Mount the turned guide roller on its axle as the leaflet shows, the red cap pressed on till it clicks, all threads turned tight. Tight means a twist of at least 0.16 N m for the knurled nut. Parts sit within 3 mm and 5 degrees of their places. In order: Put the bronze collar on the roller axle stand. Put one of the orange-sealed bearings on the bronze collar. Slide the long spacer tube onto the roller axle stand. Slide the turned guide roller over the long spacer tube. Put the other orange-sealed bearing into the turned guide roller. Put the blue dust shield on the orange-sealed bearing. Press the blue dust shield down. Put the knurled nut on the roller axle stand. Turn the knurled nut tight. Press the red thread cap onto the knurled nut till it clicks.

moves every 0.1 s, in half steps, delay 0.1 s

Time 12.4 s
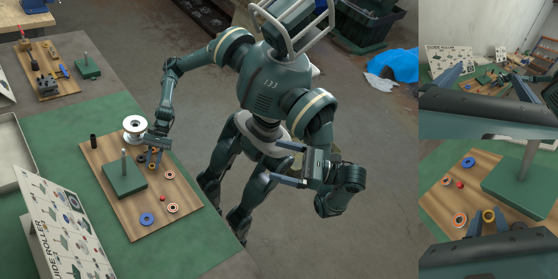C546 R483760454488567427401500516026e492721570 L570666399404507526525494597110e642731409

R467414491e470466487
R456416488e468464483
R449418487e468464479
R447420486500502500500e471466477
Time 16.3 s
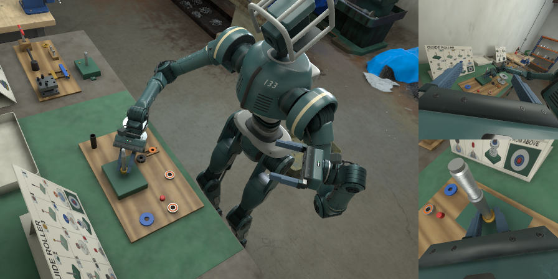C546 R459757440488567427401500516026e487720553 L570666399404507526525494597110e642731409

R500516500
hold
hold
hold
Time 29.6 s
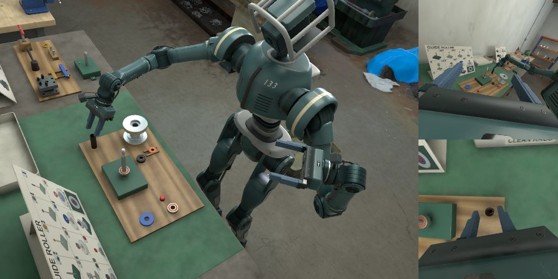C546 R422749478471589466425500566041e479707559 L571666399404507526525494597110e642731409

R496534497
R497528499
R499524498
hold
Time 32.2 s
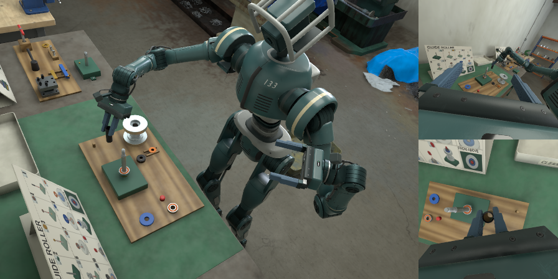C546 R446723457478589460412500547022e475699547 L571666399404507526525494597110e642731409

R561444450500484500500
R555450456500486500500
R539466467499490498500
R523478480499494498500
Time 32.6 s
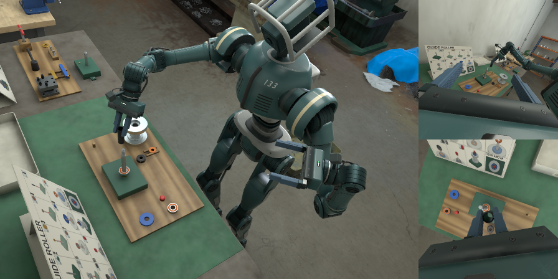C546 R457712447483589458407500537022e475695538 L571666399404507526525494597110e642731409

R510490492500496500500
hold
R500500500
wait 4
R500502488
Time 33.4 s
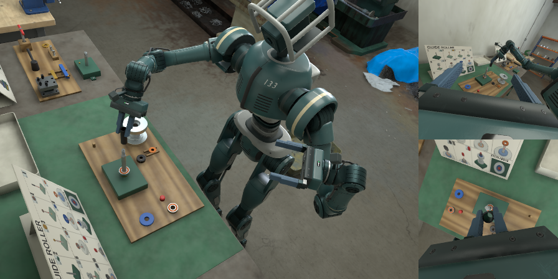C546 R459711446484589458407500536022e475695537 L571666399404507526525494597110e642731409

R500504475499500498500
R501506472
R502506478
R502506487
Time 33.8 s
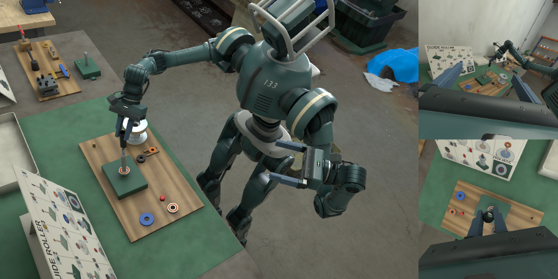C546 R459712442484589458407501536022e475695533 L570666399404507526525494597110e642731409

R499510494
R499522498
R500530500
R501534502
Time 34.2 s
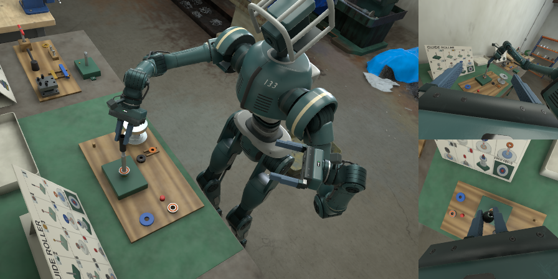C546 R459716440484589457407501536022e476697533 L571666399404507526525494597110e642731409

R501532502
R500528500
R500526500
R500534500
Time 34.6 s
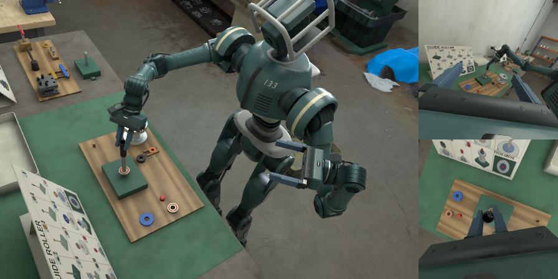C546 R459723441484589457407501536022e477700534 L571666399404507526525494597110e642731409

R500542500
R500546500
R500548500
R500548500
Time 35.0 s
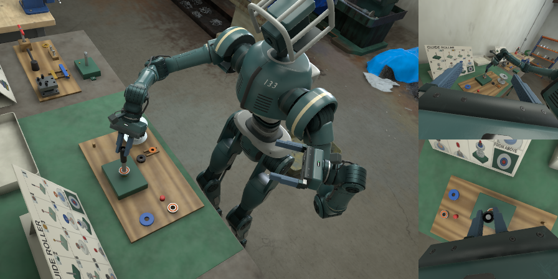C546 R459732441484589457407501536022e478704536 L571666399404507526525494597110e642731409

R498544501
R500538500
R500528500
R500518500
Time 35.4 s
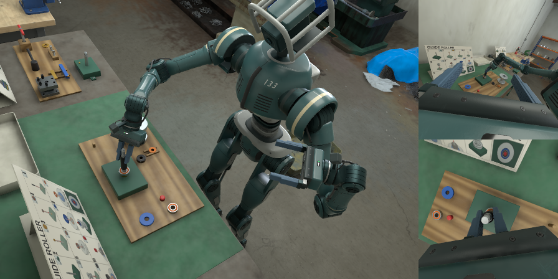C546 R459741441484589457407501536022e479708537 L571666399404507526525494597110e642731409

R500510500
R500506500
hold
hold
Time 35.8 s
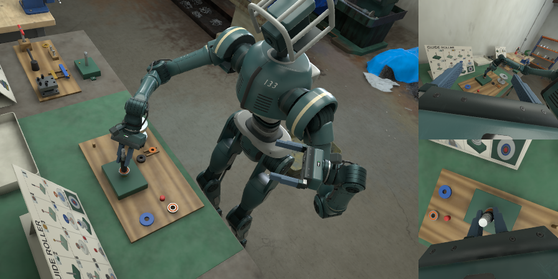C546 R459743441484589457407501536022e480708537 L571666399404507526525494597110e642731409

R500502500502500499515
hold
R500502500500500500500
hold
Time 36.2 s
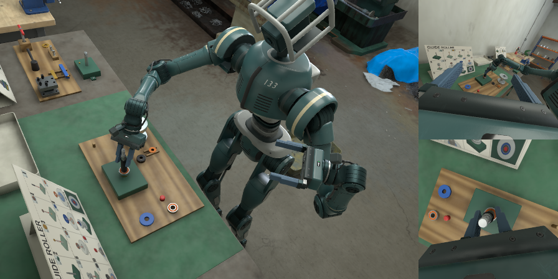C546 R459744441484589458407501536037e480708537 L570666399404507526525494597110e642731409

hold
hold
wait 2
R501488502
R501474506
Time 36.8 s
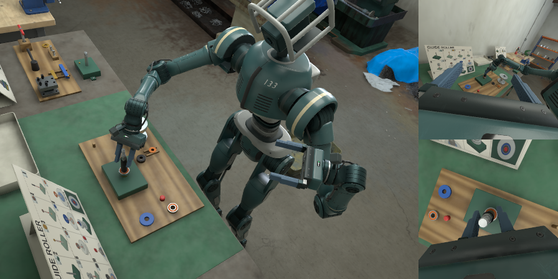C546 R459743441484589458407501536037e480708537 L570666399404507526525494597110e642731409

R505454518
R511442533500502500540
R520456557502508499540
R529484580503514498540
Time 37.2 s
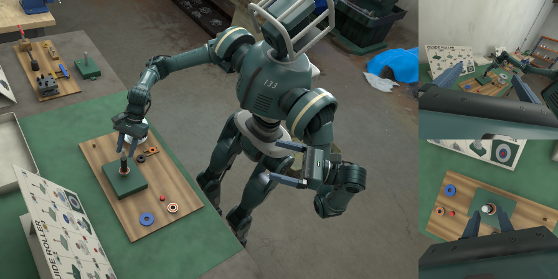C546 R461733448483589458408501538045e478705543 L571666399404507526525494597110e642731409

R533502592503518498540
R535508595503518498540
R529510598505520497540
R519512599505520497538
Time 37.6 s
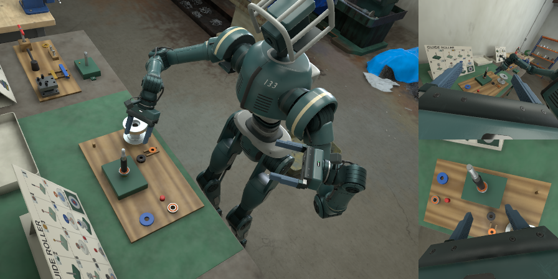C546 R468733469479590463414501551081e479705561 L571666399404507526525494597110e642731409

R504514601505520497500
R489516600505518497500
R476516589503516498500
R467512573503512498500
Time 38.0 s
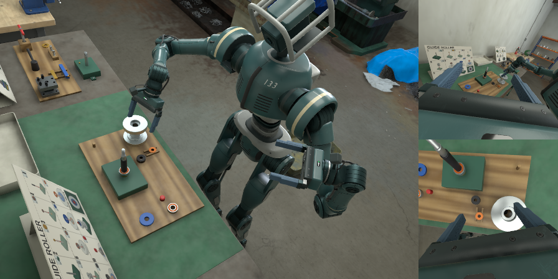C546 R467736490475592469422500562110e484699581 L571666399404507526525494597110e642731409

R472508552503508498500
R481506531502506499500
R491504512
hold
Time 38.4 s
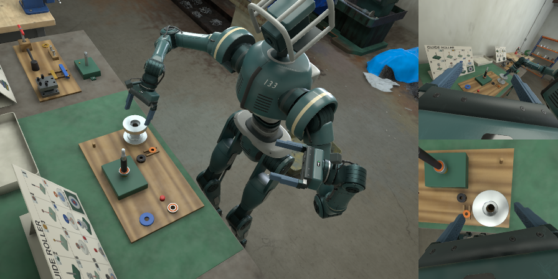C546 R462738498475592471425500566110e487696588 L571666399404507526525494597110e642731409

R498500501
hold
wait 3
R498510497
R497522495
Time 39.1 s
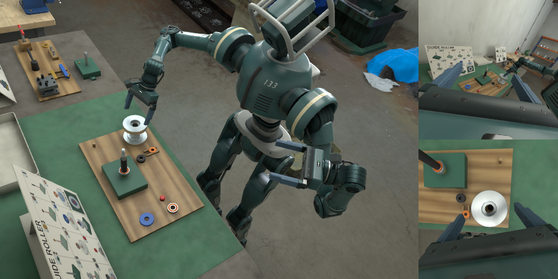C546 R462738498475592471425500566110e487696588 L571666399404507526525494597110e642731409

R494534494
R492538493
R494536494
R498532497
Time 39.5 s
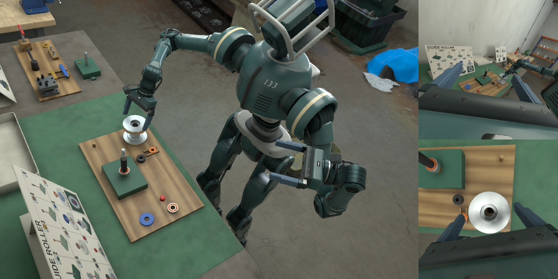C546 R461746496475592471425500566110e487699586 L570666399404507526525494597110e642731409

R499526498
R500520500
R500512500
R500504500
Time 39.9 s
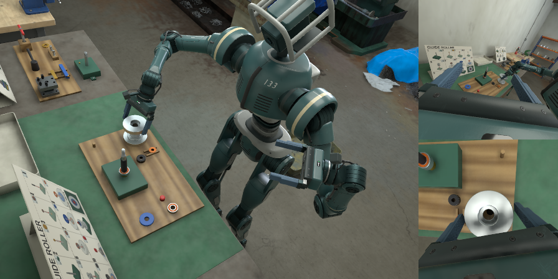C546 R460750496475592471425500566110e488701586 L571666399404507526525494597110e642731409

hold
R500500500500500500460
R500500500500500500460
R500500500500500500460
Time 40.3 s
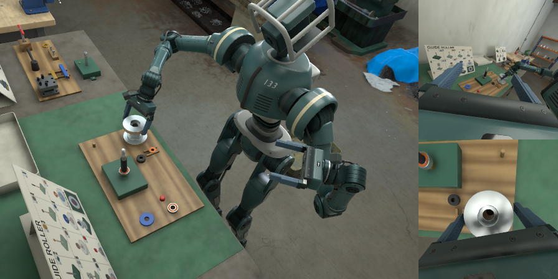C546 R461751496475592471425500566099e488701586 L571666399404507526525494597110e642731409

R500500500500500500460
R500500500500500500490
R500500500500500500490
R500500500500500500490
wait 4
R500490500
R500480500
R501456497
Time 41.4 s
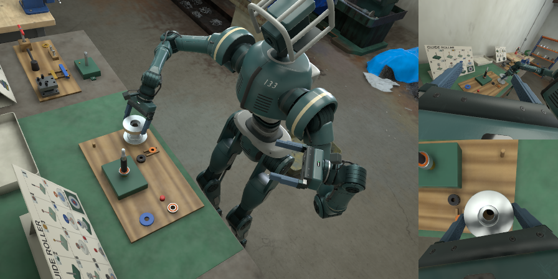C546 R461750496475593472425500566099e487700586 L570666399404507526525494597110e642731409

R501436493
R499418482498498501500
R500402470498494501500
R499398457499490503500
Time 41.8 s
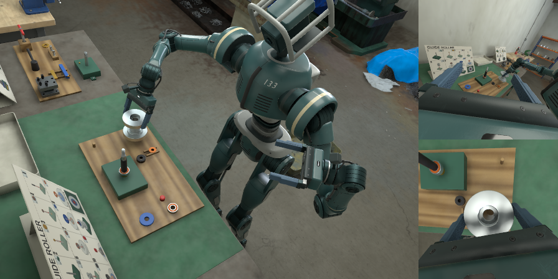C546 R461737494476593471424500565099e484698582 L570666399404507526525494597110e642731408

R498400446498486501500
R497404442498486501500
R497402437498486501500
R498412430498484501500
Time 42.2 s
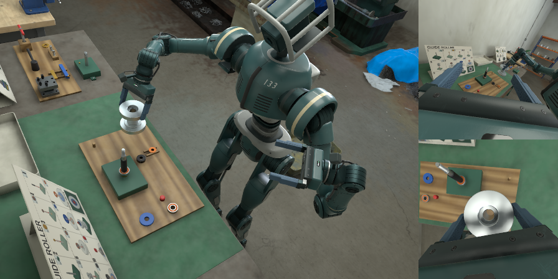C546 R460716482478593469418500557099e476695565 L570666399404507526525494597110e642731409

R498424423498484501500
R496438411498484501500
R496456402498484501500
R496480402498486501500
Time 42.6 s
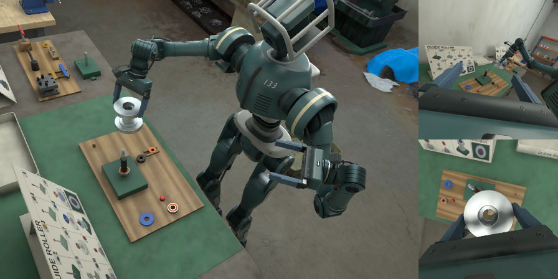C546 R459702464483593467411500546099e473689544 L570666399404507526525494597110e642731409

R496496406498488501500
R496508422498490501500
R496510440498492501500
R499508462498494501500
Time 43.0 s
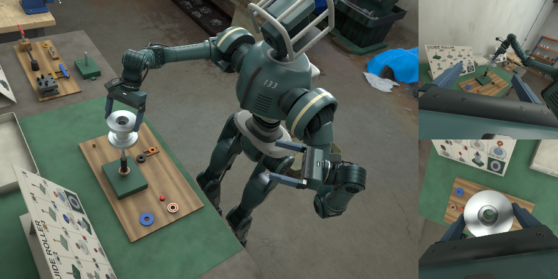C546 R457702445486593465408500538099e474687529 L570666399404507526525494597110e642731409

R499502478
hold
R500496500500500500500
hold
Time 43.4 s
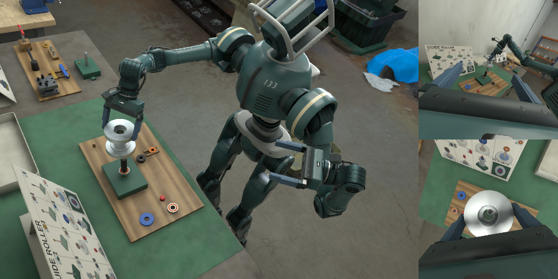C546 R457704440486592464407500536099e475687526 L570666399404507526525494597110e642731409

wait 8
R503492501
hold
hold
hold
R507498505
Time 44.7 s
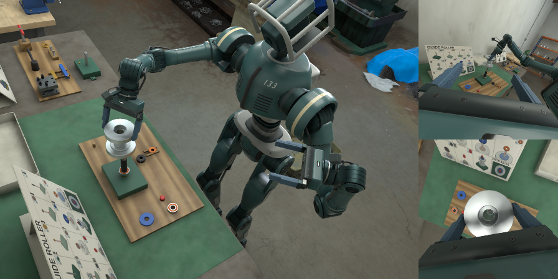C546 R457704440486593465407500536099e475687526 L570666399404507526525494597110e642731409

R511504508
R509508509
R507510505
R504524503
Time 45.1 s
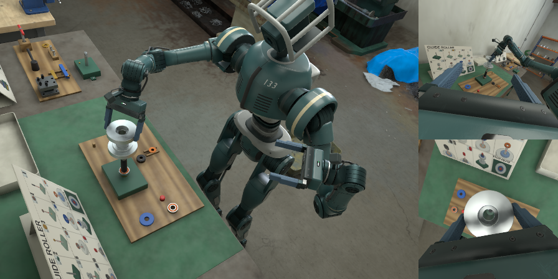C546 R459707442486592465407500536099e475689528 L570666399404507526525494597110e642731409

R501538502
R501546502
R501546502
R501540502
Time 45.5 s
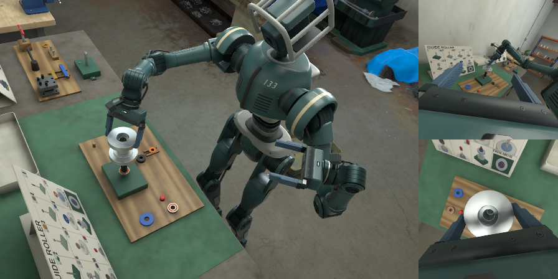C546 R459717442486592465407500536099e475694530 L570666399404507526525494597110e642731409

R500530500
R501524502
R503522501
R503528501
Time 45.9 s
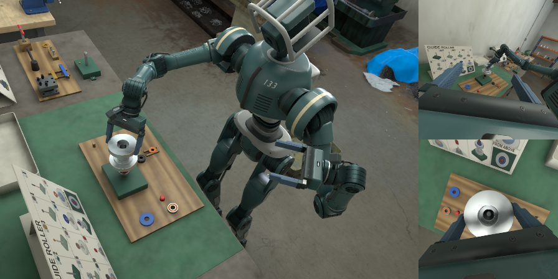C546 R459725442486592465407500536099e476698532 L570666399404507526525494597110e642731409

R500536500
R501538502
R501534502
R501524502
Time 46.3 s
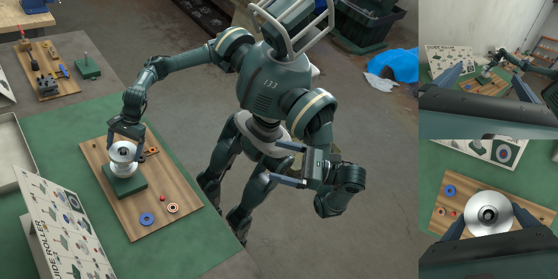C546 R459734441486592464407500536099e477702533 L570666399404507526525494597110e642731409

R501516502
R501510502
R501510502
R501510502
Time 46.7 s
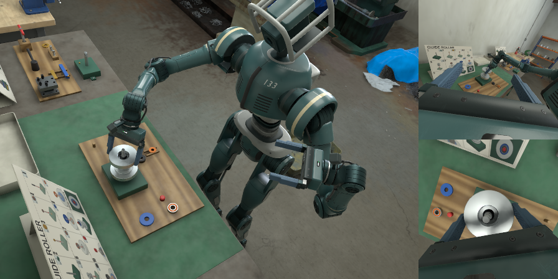C546 R459738441486592464407500536099e478703534 L570666399404507526525494597110e642731409

R501506502
R501500502
hold
hold
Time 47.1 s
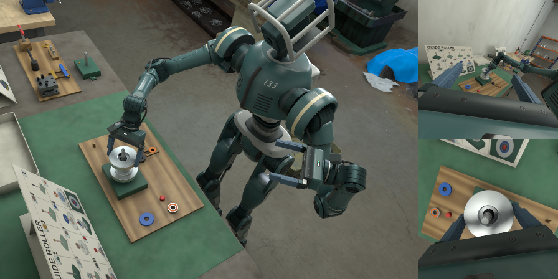C546 R459740441486592464407500536099e478704534 L570666399404507526525494597110e642731409

R500502500500500500510
R500502500500500500509
hold
hold
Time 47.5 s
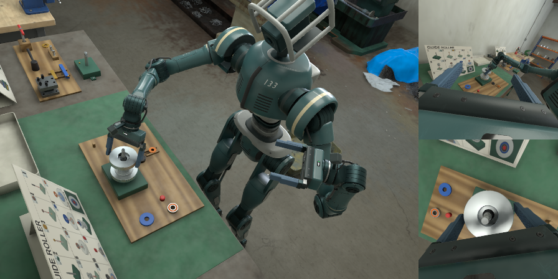C546 R459740441486592464407500536108e478704534 L571666399404507526525494597110e642731409

hold
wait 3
R500502500
hold
hold
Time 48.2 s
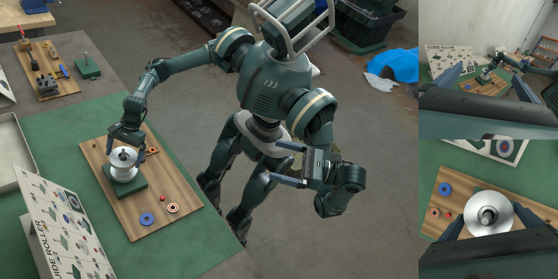C546 R459740441486592464407500536108e478704534 L571666399404507526525494597110e642731409

hold
R501488502
R504472503
R508448498
R517438489500498500460
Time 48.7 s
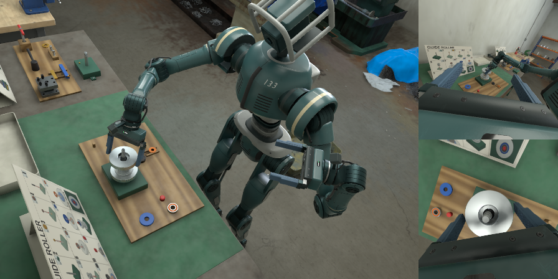C546 R459736442486592464407500536108e477702533 L570666399404507526525494597110e642731409

R532456455500490500460
R546482422498484501460
R554500408498482501460
R559508412498482501467
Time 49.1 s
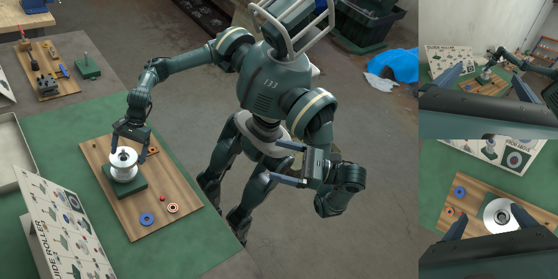C546 R467728430489592462404500528086e480698520 L570666399404507526525494597110e642731409

R566524429496482500500e531514441
R574540443496482500500
R577556466496482500500
R580564483497482502500
